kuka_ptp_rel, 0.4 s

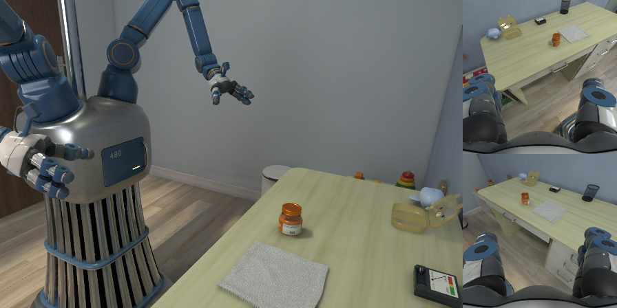R joints 47 32 -8 116 80 62 -70, 431 -367 232, 75 55 -38, 58 -81 -3, 115, tips 0 -72 116, 15 70 117, -15 70 117. L joints 37 15 -5 137 -81 -42 104, 417 294 274, 76 -39 -52, -46 -89 0, 115, tips 0 72 116, 15 -71 117, -15 -71 117. Torso joints 208. Camera 942 -720 453, -43 84 -32, 88 47 3

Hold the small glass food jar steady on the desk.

R: PTP_REL {A1 0.20, A2 0.04, A3 0.30, A4 0.00, A5 -0.02, A6 -0.17, A7 -0.02}
L: PTP_REL {A1 -0.27, A2 -0.01, A3 -0.18, A4 0.02, A5 0.12, A6 0.02, A7 -0.01}
SET_torso({t1 -37.4})
